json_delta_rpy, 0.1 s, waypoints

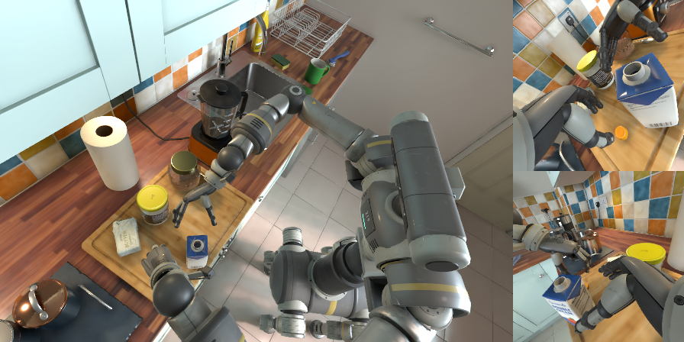R 633 31 131, -18 78 -59, 98 20 -4, 81, tips 13 -10 103, 18 89 104, 3 90 105, -10 91 102, -24 88 86. L 684 139 100, -1 -6 -100, -63 78 -4, 44, tips 12 -11 104, 20 -68 105, 5 -67 105, -8 -34 56, -18 -33 50. Camera 590 313 820, -13 -58 -81, -97 -8 21

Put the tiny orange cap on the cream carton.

{"right": {"position": {"x": -2.1, "y": 7.0, "z": -6.3}, "rotation": {"roll": 1.9, "pitch": -2.1, "yaw": 4.1}, "thumb": {"thumb_x": -0.1, "thumb_y": -0.2, "thumb_z": 0.4}, "index": {"index_x": -1.0, "index_y": 0.0, "index_z": -0.3}, "middle": {"middle_x": 0.0, "middle_y": -0.2, "middle_z": 0.0}, "ring": {"ring_x": 0.0, "ring_y": -0.2, "ring_z": 0.1}, "little": {"little_x": 0.1, "little_y": 0.1, "little_z": 0.5}}, "left": {"position": {"x": -0.5, "y": 0.3, "z": -18.0}, "rotation": {"roll": 3.5, "pitch": -0.1, "yaw": -3.8}, "thumb": {"thumb_x": -0.1, "thumb_y": 0.1, "thumb_z": 0.0}, "index": {"index_x": -0.2, "index_y": 0.4, "index_z": 0.0}, "ring": {"ring_x": 0.7, "ring_y": -0.1, "ring_z": -0.4}, "little": {"little_x": -0.5, "little_y": -0.1, "little_z": 0.9}}}
